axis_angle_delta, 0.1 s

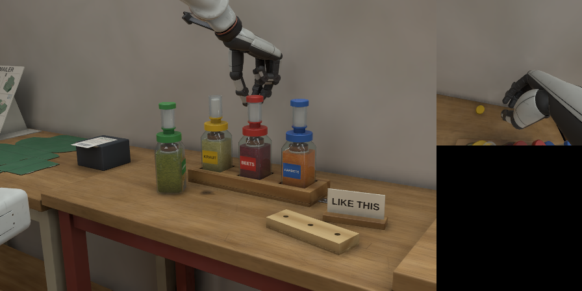R 681 -425 205, 17 3 -98, 77 -63 12, 14, tips 21 49 176, 33 84 178, 9 84 178, -14 57 94, -31 55 85. Base. Camera -568 -695 393, 93 27 -24, 27 -96 -3

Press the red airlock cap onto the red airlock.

position: -1.5 -0.4 1.6; rotation: -0.05 0.01 1.00 8.5; gripper: 1.4; thumb: 0.0 0.0 0.0; index: 0.0 0.0 0.0; middle: 0.0 0.0 0.0; ring: 0.0 0.0 0.0; little: 0.1 0.0 0.1
base: 0.0 0.0 0.0
